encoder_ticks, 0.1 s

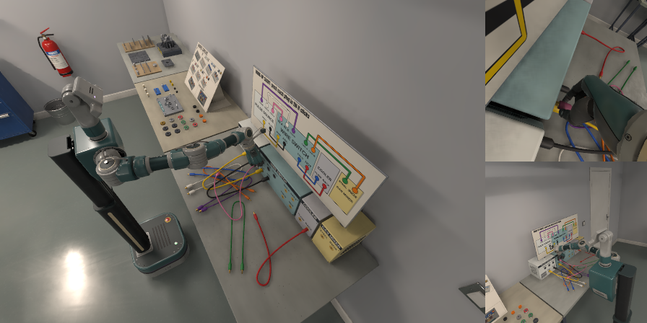R joints 93 18 -116 43 -99 77 -51, 753 -229 975, 28 16 -95, -7 -98 -19, 5, tips 13 33 125, 16 60 126, 6 45 62, -10 43 56, -23 42 51. Torso joints 741. Base. Camera 258 -932 1979, 31 57 -76, 88 -48 1
3111,2251,723,2536,918,2926,1473,5,13,33,125,16,60,126,6,45,62,-10,43,56,-23,42,51,741,0,0,2048

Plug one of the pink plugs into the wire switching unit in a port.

3123,2276,718,2592,909,2925,1496,0,19,68,108,23,23,105,6,45,62,-10,43,56,-22,42,51,741,0,0,2048
